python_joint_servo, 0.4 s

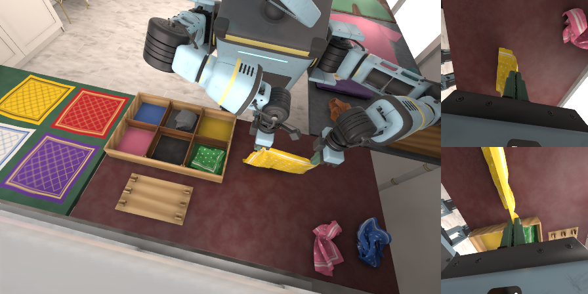R joints 134 4 -106 98 111 -73 -1, 399 57 211, -1 2 -100, 100 -1 -1, 2. L joints 122 60 -95 125 97 -90 -25, 400 260 206, -1 -1 -100, 100 1 -1, 1. Torso joints 444. Base. Camera 785 -43 793, -51 -4 -86, -22 97 9
right.servo_j([2.334, 0.063, -1.842, 1.712, 1.934, -1.271, -0.017])
right.gripper.move(0.002)
left.servo_j([2.135, 1.047, -1.661, 2.174, 1.690, -1.570, -0.440])
left.gripper.move(0.001)
torso.move(0.444)
base.move(0.000, 0.000, 0.000)

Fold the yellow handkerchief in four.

right.servo_j([2.235, 0.034, -1.910, 1.563, 1.873, -1.236, -0.130])
right.gripper.move(0.000)
left.servo_j([2.048, 0.976, -1.718, 2.025, 1.587, -1.482, -0.518])
left.gripper.move(0.000)
